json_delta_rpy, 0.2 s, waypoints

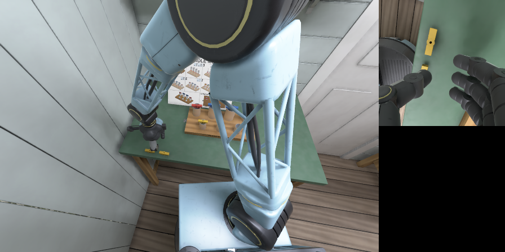R 416 350 56, 7 1 -100, 100 1 7, 31, tips 0 -28 175, 30 26 177, 0 26 178, -30 25 177. Base. Camera 13 200 746, 58 -3 -82, -5 -100 0

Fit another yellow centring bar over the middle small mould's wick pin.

{"arm": {"position": {"x": -16.5, "y": 36.1, "z": -15.6}, "rotation": {"roll": -0.1, "pitch": -0.3, "yaw": -9.8}, "grip": 0.21, "thumb": {"thumb_x": 0.0, "thumb_y": 0.0, "thumb_z": 0.5}, "index": {"index_x": 0.0, "index_y": 0.5, "index_z": 0.6}, "middle": {"middle_x": 0.0, "middle_y": 0.3, "middle_z": 0.6}, "ring": {"ring_x": 0.0, "ring_y": 0.9, "ring_z": 1.1}}}
